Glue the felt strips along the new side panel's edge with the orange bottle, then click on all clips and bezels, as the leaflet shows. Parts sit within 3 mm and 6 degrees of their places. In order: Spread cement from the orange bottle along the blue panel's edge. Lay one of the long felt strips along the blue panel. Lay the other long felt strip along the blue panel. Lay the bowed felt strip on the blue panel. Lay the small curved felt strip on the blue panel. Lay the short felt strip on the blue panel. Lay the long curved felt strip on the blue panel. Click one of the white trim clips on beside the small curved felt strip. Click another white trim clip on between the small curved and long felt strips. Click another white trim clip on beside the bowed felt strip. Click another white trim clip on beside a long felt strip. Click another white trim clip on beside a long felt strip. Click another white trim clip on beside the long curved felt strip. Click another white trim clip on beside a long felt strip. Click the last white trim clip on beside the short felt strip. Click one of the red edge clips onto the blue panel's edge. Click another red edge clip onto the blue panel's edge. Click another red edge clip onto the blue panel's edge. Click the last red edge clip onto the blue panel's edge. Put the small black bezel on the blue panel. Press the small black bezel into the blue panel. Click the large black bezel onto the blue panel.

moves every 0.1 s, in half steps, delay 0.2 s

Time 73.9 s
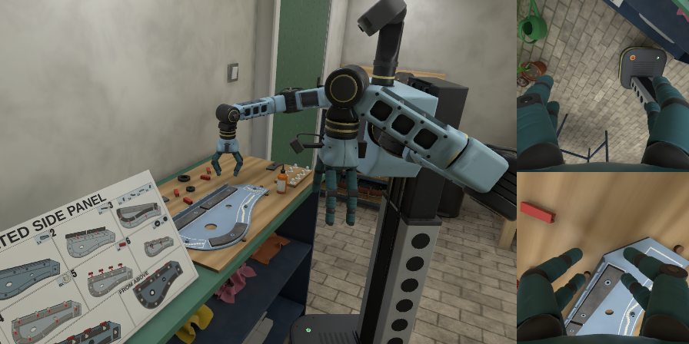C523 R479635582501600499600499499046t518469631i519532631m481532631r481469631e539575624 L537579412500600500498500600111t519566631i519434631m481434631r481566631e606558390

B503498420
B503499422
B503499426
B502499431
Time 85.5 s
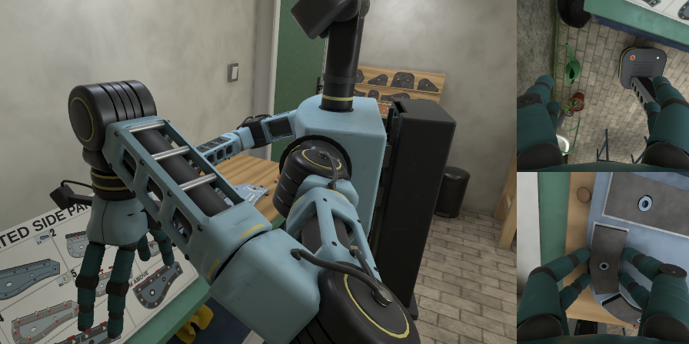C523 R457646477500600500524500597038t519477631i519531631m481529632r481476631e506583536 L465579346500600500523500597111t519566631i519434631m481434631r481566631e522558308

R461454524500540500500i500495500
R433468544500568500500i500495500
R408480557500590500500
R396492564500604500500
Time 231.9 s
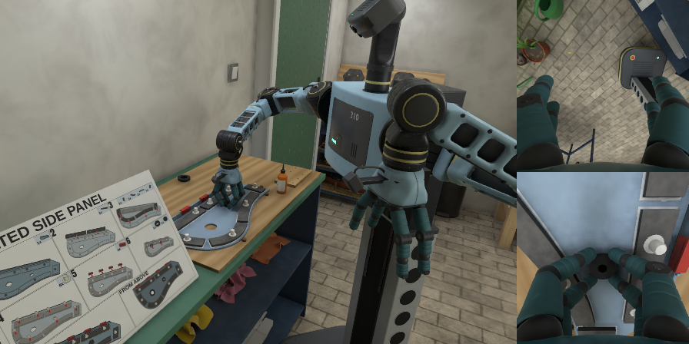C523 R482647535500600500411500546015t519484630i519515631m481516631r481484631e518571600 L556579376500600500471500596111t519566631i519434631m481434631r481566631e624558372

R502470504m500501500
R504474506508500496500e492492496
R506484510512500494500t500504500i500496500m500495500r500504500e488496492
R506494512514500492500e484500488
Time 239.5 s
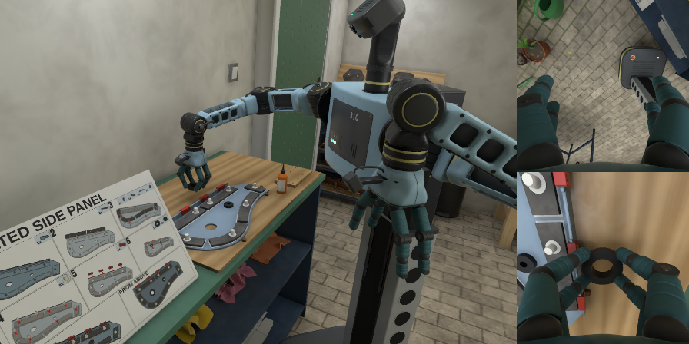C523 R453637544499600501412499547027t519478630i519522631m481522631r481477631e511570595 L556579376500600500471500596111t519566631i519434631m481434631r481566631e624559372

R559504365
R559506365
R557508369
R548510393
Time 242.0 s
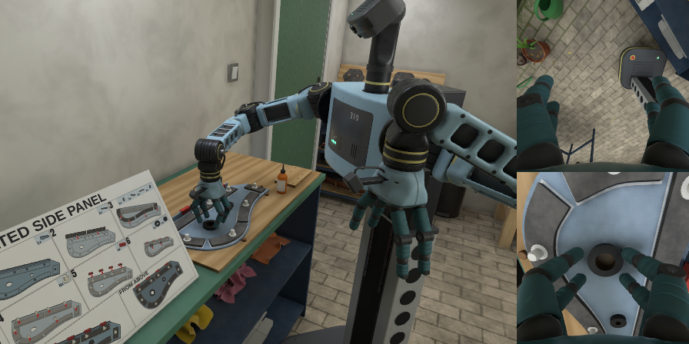C523 R472642499504600498412505547043t519470631i519530631m481530631r481470631e498581572 L556579376500600500471500596111t519566631i519434631m481434631r481566631e624559372

R514512494
R508518498
R504518502
R504520502
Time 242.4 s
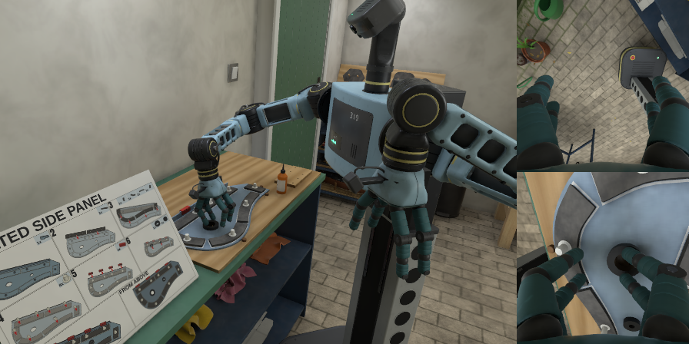C523 R477642497521597489414523546043t518470631i519530631m481530631r481470631e499583572 L556579376500600500471500596111t519566631i519434631m481434631r481566631e624559372

R504520502
Rm500502501
Ri500502502
Ri500503502m500503502
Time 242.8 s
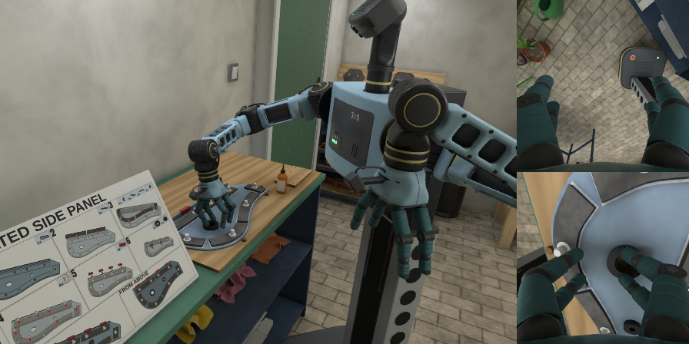C523 R477643497520597489414523546042t518470631i519529630m481528630r481470631e499583571 L556579376500600500471500596111t519566631i519434631m481434631r481566631e624558372

hold
Ri500504502m500504502
R504508502m500504502
R504498502i500504502m500505502
R504476502i500504502
R506450500498500496500t500501500i500501501m500501501r500501500
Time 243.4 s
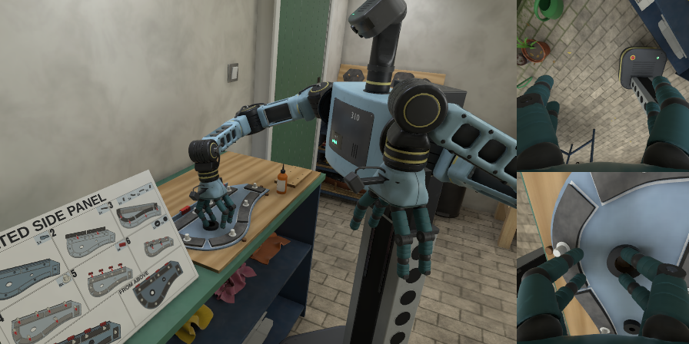C523 R477643497520597489414522546042t518470631i519529631m481529631r481470631e499583571 L556579376500600500471500596111t519566631i519434631m481434631r481566631e624558372

R514410496t500504499i500492498m500492498r500506499
R524382491t500508499i500486497m500486497r500512498e486456502
R530368487t500502500i500495499m500496499r500503500
R532372485t500498501i500503501m500503501r500497501
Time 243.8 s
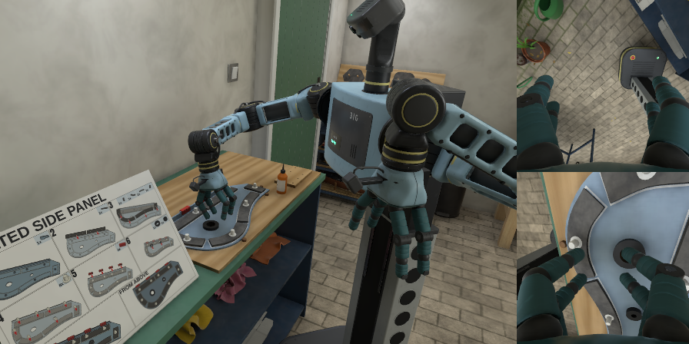C523 R478633496521597488414524546039t518472631i519528631m481528631r481472631e498581572 L556579376500600500471500596111t519566631i519434631m481434631r481566631e624559372

R526398487i500506501m500506501
R520428492
R512460496
hold
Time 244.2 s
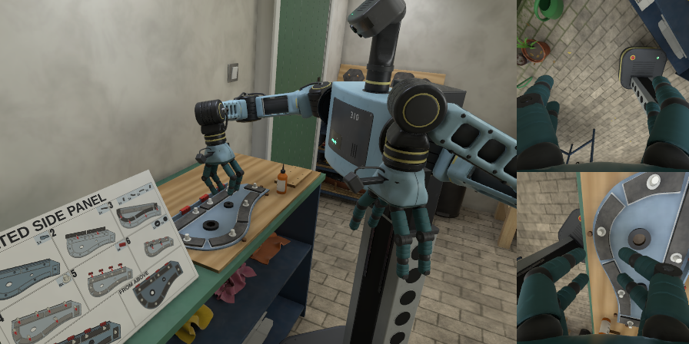C523 R483612494521597488414524546038t518472631i519527631m481527631r481473631e496573572 L556579376500600500471500596111t519566631i519434631m481434631r481566631e624558372

hold
hold
hold
hold
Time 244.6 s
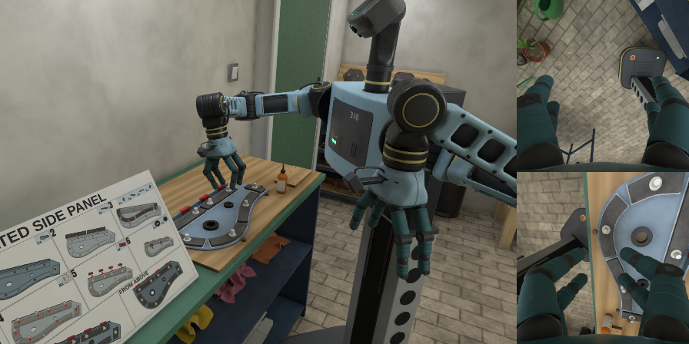C523 R484609493521597489414524546039t518472631i519528631m481528631r481472631e495571571 L556579376500600500471500596111t519566631i519434631m481434631r481566631e624558372

hold
hold
hold
hold
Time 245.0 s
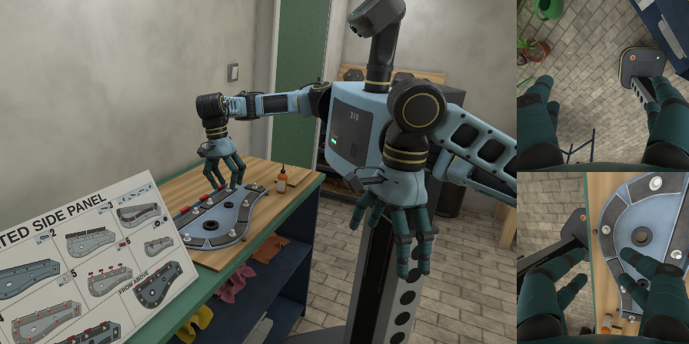C523 R484609493522597489414524546039t518472631i519528631m481528631r481472631e495571571 L556579376500600500471500596111t519566631i519434631m481434631r481566631e624558372

hold
hold
hold
hold
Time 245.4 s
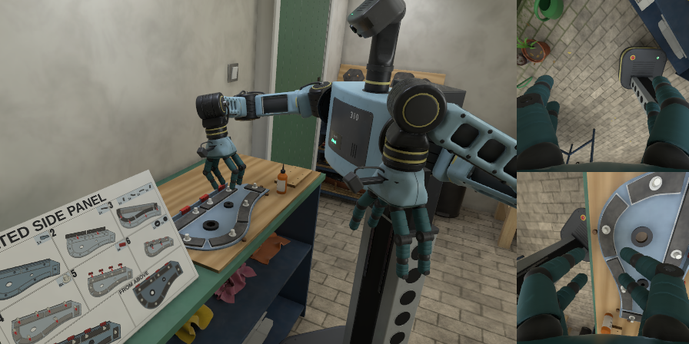C523 R484609493522597489414524546039t518472631i519528631m481528631r481472631e495571571 L556579376500600500471500596111t519566631i519434631m481434631r481566631e624558372

done
